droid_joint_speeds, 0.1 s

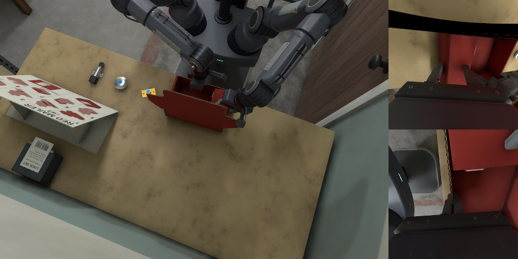R joints -6 48 52 93 -49 80 -21, 403 38 34, 0 0 -100, 100 7 0, 3. L joints 18 22 27 94 -7 65 14, 469 166 75, 3 -39 -92, 7 -92 40, 52. Torso joints 343. Base. Camera 836 176 1049, -24 -9 -97, -36 93 1

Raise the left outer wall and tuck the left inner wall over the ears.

[0.00, 0.00, 0.00, -0.01, 0.00, 0.00, 0.00, 1.00, -0.37, -0.09, -0.18, 0.35, -0.69, -0.54, 0.45, 0.58, -0.001, 0.000, 0.000, 0.00]
